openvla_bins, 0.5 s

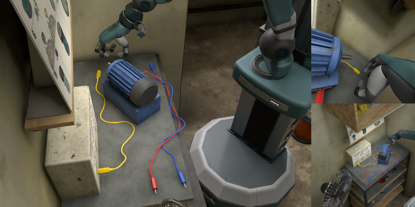R -144 -156 1070, 1 69 72, -100 0 0, 14, tips 17 26 107, 17 68 108, 7 43 74. Base. Camera 781, 0 -67 -74

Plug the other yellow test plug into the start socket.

104 147 145 85 158 174 39 128 128 128 128 128 128 128 128 128 128 128 128
